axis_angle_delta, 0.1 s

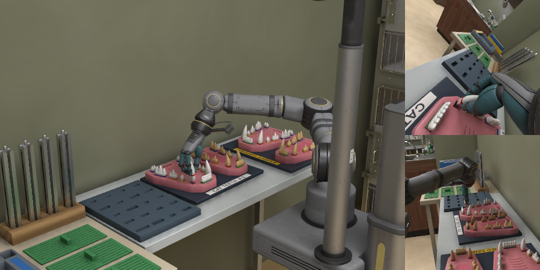R 473 122 878, 0 1 -100, -3 100 1, 10, tips 13 26 105, 18 49 106, 3 48 106. Base. Camera -744 1271 1605, 67 -66 -34, -70 -71 0

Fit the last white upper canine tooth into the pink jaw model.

position: 0.0 -0.3 -0.4; rotation: -0.01 0.00 1.00 1.5; gripper: 0.0; thumb: 0.2 1.0 -0.2; index: -0.1 -0.7 -0.2; middle: 0.0 -0.3 -0.1
base: 0.0 0.0 0.0
